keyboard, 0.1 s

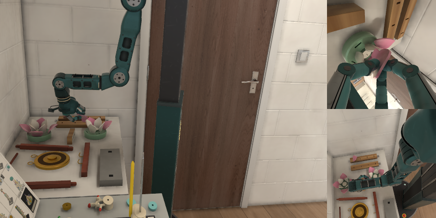R -388 567 1461, 31 64 70, 27 -77 58, 0, tips 0 -12 152, 5 3 151, -5 3 151. Base. Camera 699, 2 33 94, 100 -7 0

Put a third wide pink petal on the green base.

> f2 e8 z44
